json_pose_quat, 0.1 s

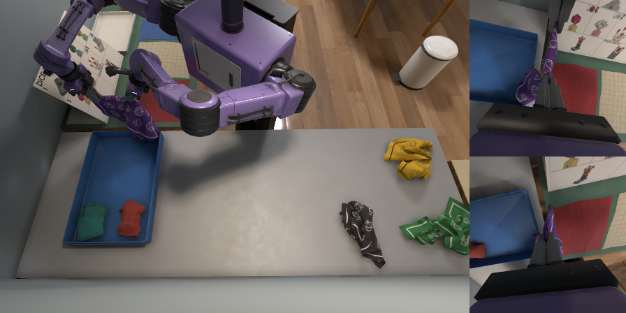R 425 -370 1005, -8 5 -100, -75 -66 3, 6. L 340 -273 1003, 36 -45 -82, -76 -65 3, 3. Base. Camera 526 426 1757, -31 -28 -91, -65 76 -1
{"right": {"position": [0.425, -0.370, 1.005], "rotation": [0.005, -0.909, 0.415, 0.048], "gripper": 0.006}, "left": {"position": [0.340, -0.273, 1.003], "rotation": [0.139, 0.867, -0.396, 0.270], "gripper": 0.003}, "base": [0.000, 0.000, 0.000]}

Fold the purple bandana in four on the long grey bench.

{"right": {"position": [0.442, -0.356, 0.972], "rotation": [-0.021, -0.907, 0.416, 0.058], "gripper": 0.001}, "left": {"position": [0.357, -0.259, 0.971], "rotation": [0.157, 0.869, -0.398, 0.249], "gripper": 0.002}}
